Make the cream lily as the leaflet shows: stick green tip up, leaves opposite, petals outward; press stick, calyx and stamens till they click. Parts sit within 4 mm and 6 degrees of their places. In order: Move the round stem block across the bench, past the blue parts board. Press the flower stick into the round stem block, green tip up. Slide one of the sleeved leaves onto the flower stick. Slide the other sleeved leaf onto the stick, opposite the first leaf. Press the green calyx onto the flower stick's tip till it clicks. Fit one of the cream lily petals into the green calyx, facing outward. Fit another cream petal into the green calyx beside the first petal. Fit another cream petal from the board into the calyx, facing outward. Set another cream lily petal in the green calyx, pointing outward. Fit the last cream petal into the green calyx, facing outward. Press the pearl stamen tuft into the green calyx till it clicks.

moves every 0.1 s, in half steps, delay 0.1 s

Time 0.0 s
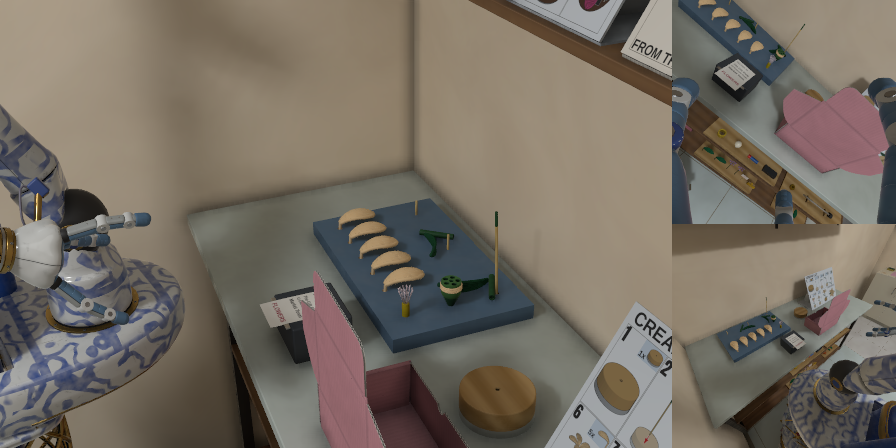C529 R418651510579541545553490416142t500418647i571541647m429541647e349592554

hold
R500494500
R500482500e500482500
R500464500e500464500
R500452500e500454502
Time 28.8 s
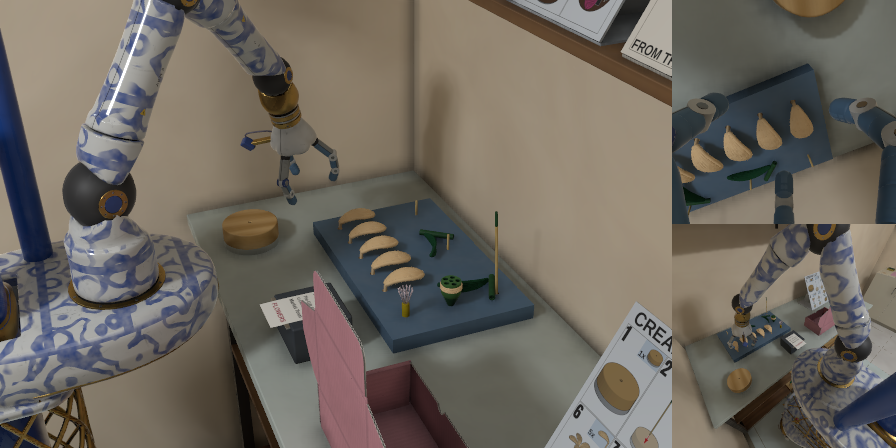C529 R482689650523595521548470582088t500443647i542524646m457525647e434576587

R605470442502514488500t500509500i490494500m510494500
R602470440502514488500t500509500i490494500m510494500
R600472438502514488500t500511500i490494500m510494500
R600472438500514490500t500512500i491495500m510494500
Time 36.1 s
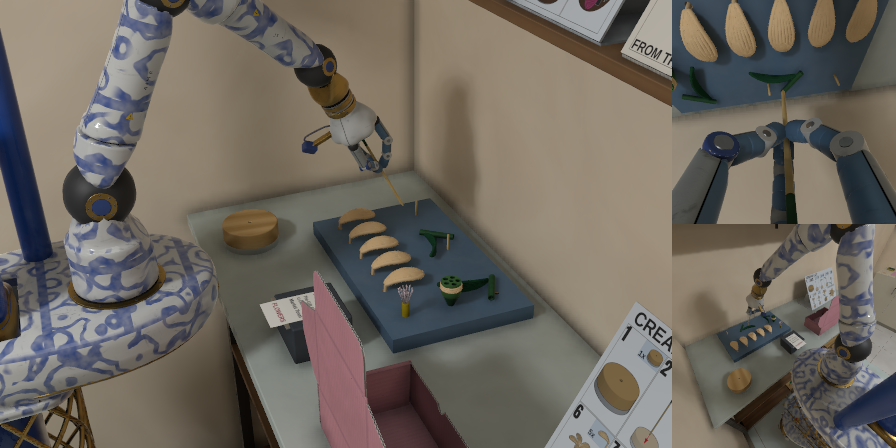C529 R511672630543587525518464592000t500494646i508505646m493504646e433571572

R385510554487476520500
R382512552485474522500
R384512552481474523500
R387510553477476524500
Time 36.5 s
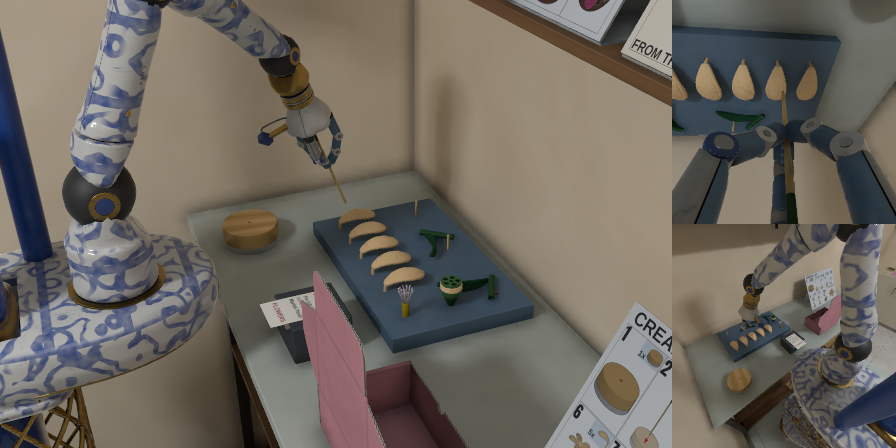C529 R487674641528593524505474596000t500494646i508505646m493504646e428570575

R391510555475478524500e521516535
R399508556475480524500m512496494
R409508556479486521500
R418506557482494515500
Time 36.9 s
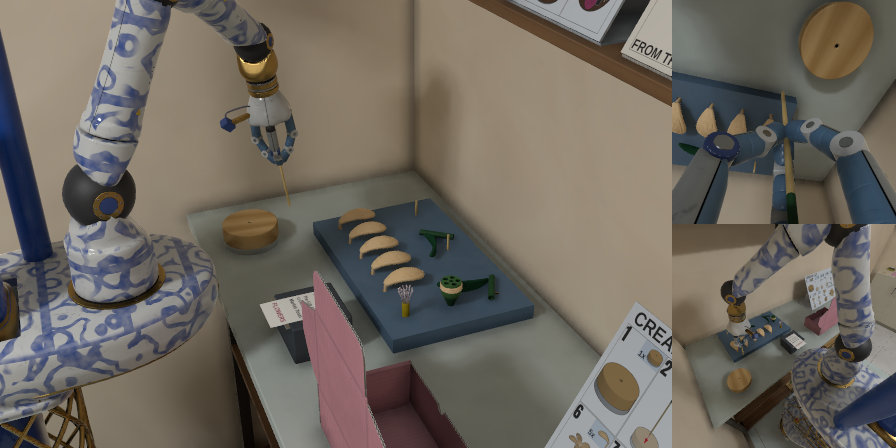C529 R463677652511599510492490599000t500494646i508505646m493504646e430572582

R434512548487498510500
R457524537
R477534524
R490540512
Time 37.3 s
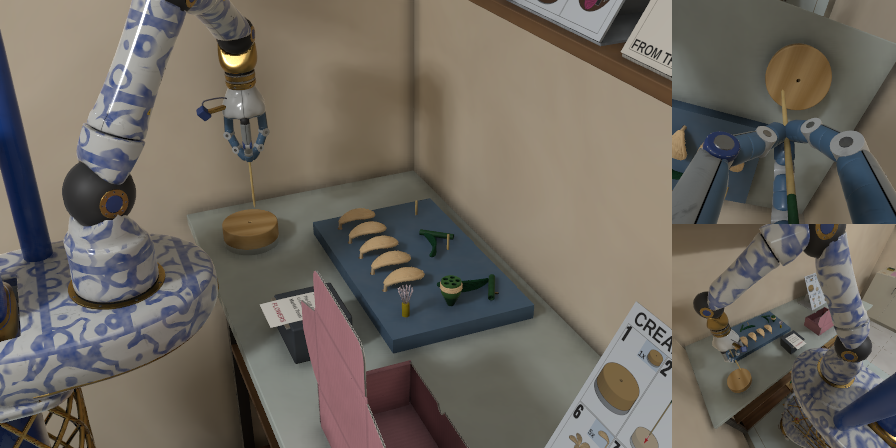C529 R449680662503600501490499599000t500494646i508505646m493504647e433577592

R498534502
R500518498500500500500
hold
hold
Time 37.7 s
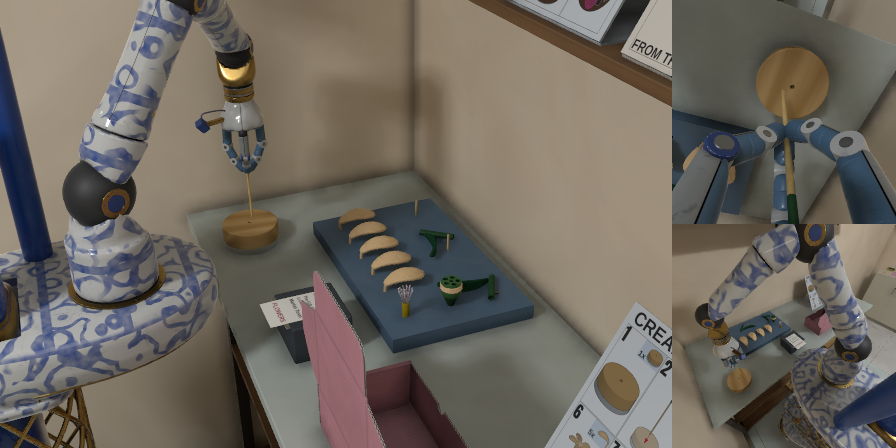C529 R448686663503600501490499599000t500494646i508505646m493504647e434580596

hold
R497506507504500501500
R494510511506500501500
R492514511
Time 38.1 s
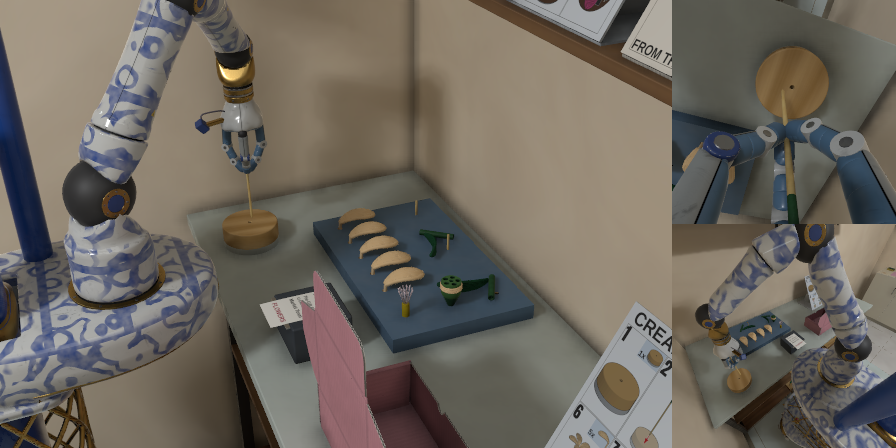C529 R448687664503600502490498599000t500494646i508505646m493504647e435580596

R493514507504500499500
R497514505
R498514500
R500516500
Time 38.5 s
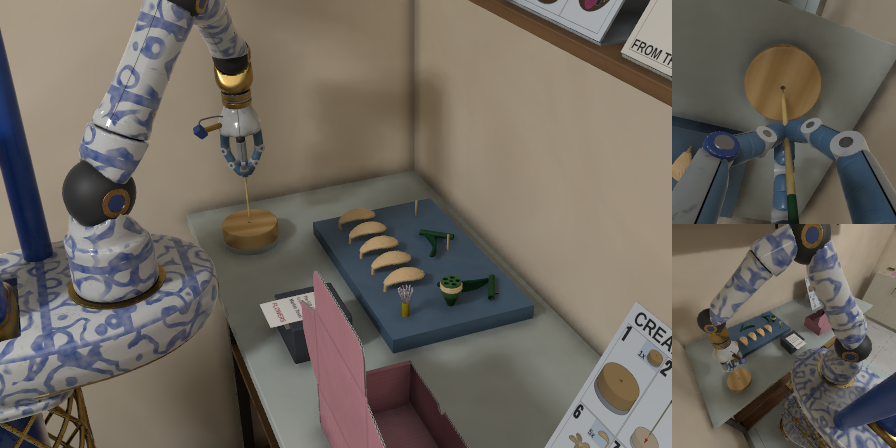C529 R446690666503600505490495599000t500494646i508505646m493504647e435581597

R500518500
R500520500
R500520500
R500514500
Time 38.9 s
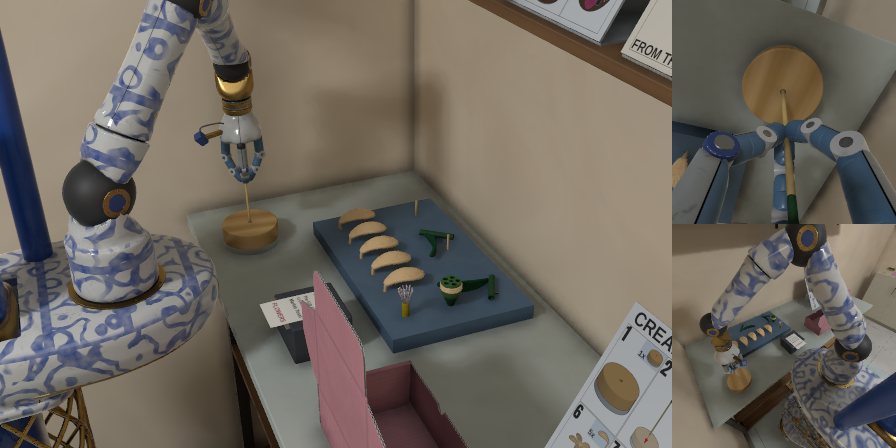C529 R446694666502600505490495599000t500494646i508505646m493504646e436582599

hold
hold
Rt500506497i488495493m512495493
Rt500505498i491496495m509496495
